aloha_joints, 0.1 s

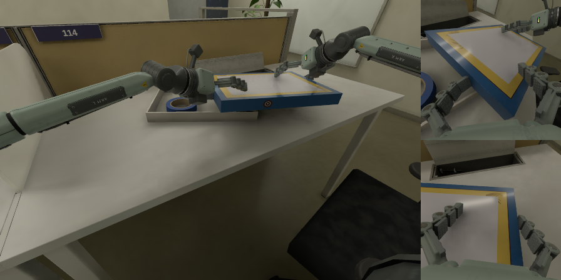R joints 83 90 -75 86 -101 47 26, 620 -654 95, 76 -18 -62, -37 -91 -18, 116. L joints 85 0 -83 76 -100 29 33, 590 -346 101, 25 -88 -41, -78 -43 45, 114. Torso joints 193. Camera 144 -42 318, 71 -39 -59, -48 -88 0
[1.484, -0.008, -1.457, 1.325, -1.738, 0.513, 0.576, 0.99, 1.442, 1.567, -1.313, 1.495, -1.755, 0.818, 0.453, 1.00, 0.193]

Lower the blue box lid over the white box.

[1.490, 0.040, -1.448, 1.305, -1.686, 0.548, 0.488, 0.98, 1.433, 1.503, -1.302, 1.559, -1.902, 0.853, 0.653, 1.00, 0.193]
